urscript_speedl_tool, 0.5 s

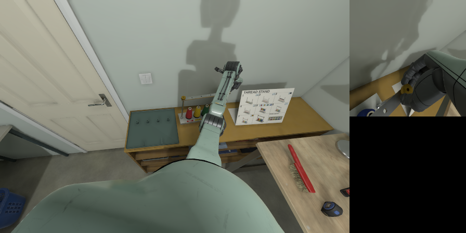R 397 583 670, 0 100 0, 81 0 59, 21, tips 16 34 148, 31 71 149, 9 78 150, -13 50 68. Base. Head 24 54. Camera 865, 0 81 59, 100 0 0

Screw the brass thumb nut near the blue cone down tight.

speedl(in_tool([-0.005, 0.000, 0.000, 0.00, 0.00, -0.25]), a=5)
rq_move(241)
set_thumb([0.003, -0.001, -0.001])
set_index([0.000, 0.000, 0.000])
set_middle([0.000, 0.000, 0.000])
set_ring([-0.002, 0.004, -0.001])
set_base([0.000, 0.000, 0.000])
set_head([0.00, 0.00])
